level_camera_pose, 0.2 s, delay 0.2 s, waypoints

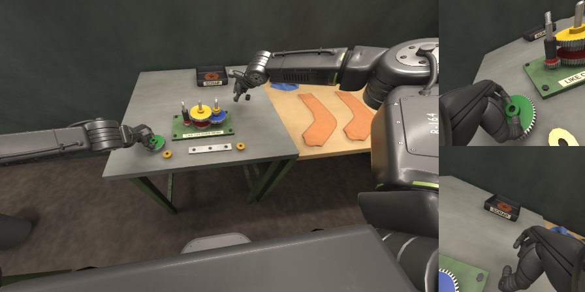R 63 377 541, -30 95 0, 4 1 100, 23, tips 13 15 90, 13 64 92, 5 36 62, -8 33 54, -18 32 48. L -244 434 338, 28 96 9, 30 0 -95, 11, tips 15 -22 91, 15 -56 92, 6 -36 56, -8 -34 51, -18 -33 45. Base. Camera 453, 0 80 59, 100 0 0
R516594385470595500504501600023t500500500i500500500m500500500r500500500l500500500 L439609334528596509530500405011t500500500i500500500m500500500r500500500l500500500 B500500500

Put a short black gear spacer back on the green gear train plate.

R531599403470595502505500600023m500500499r500500502l500501501 L444586339528596509530500405000t502479488i504520487m500499498r500499497l500499498
